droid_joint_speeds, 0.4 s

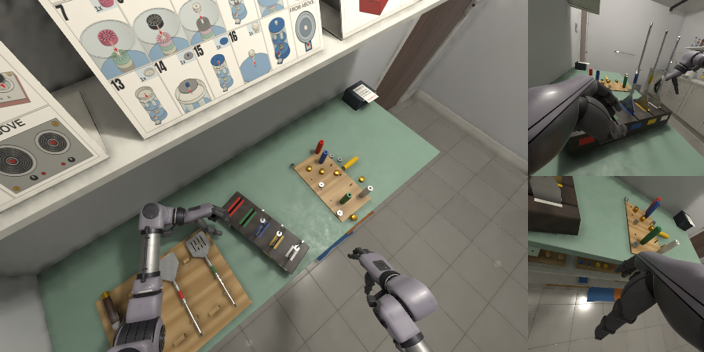R joints -50 28 132 10 -55 20, 195 -337 72, -21 1 -98, 98 4 -21, 96, tips 15 -12 123, 26 105 124, 5 106 125, -16 106 122, -40 102 103. L joints 7 12 90 84 -94 -32, 388 120 122, -49 -62 -61, -61 75 -27, 26, tips 15 -26 124, 22 -67 125, 5 -68 126, -11 -40 66, -27 -38 60. Torso joints 619. Base. Camera 222 -7 851, 44 -5 -90, -11 -99 0

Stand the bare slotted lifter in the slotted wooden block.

[0.00, 0.00, 0.00, 0.00, 0.00, 0.00, 0.00, 0.000, 0.000, 0.000, 0.000, 0.000, 0.000, 0.000, 0.000, 0.000, 0.000, 0.000, 0.000, 0.000, 0.000, 0.000, -0.89, 0.48, 0.93, -0.22, 0.90, -0.64, 0.73, 0.000, 0.000, 0.000, 0.000, 0.000, 0.000, 0.000, 0.000, 0.000, 0.000, 0.000, 0.000, 0.000, 0.000, 0.000, 0.000, 0.000, 0.000, 0.000]
